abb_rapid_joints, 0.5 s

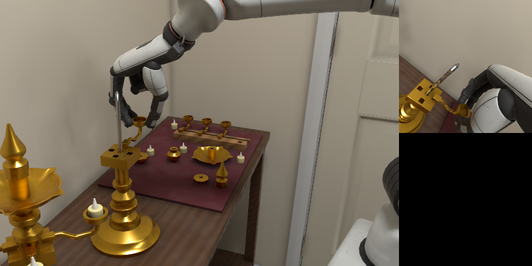R joints -27 -2 99 -32 53 3, 594 234 984, 8 -10 -99, 96 28 5, 25, tips 21 43 176, 33 89 178, 8 90 178, -14 61 80, -31 60 72. Torso joints 306. Base. Camera -2 868 1345, 52 -75 -42, -82 -58 2
MoveAbsJ [-27.2,-2.0,99.1,-31.5,53.1,2.8], vmax, fine, tool0;
g_MoveTo 25.1;
Set_thumb [20.8,42.8,176.2];
Set_index [33.4,88.5,177.5];
Set_middle [8.3,89.8,177.9];
Set_ring [-14.1,60.7,79.6];
Set_little [-31.3,59.5,72.5];
Set_torso [305.8];
Set_base [0.0,0.0,0.0];

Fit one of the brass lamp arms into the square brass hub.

MoveAbsJ [-27.7,-2.1,100.7,-32.9,51.2,5.0], vmax, fine, tool0;
g_MoveTo 10.4;
Set_thumb [23.9,72.6,166.2];
Set_index [31.3,74.4,173.4];
Set_middle [8.3,73.9,171.0];
Set_ring [-14.3,60.8,79.5];
Set_little [-30.4,58.7,72.7];
Set_base [-0.1,0.1,0.0];
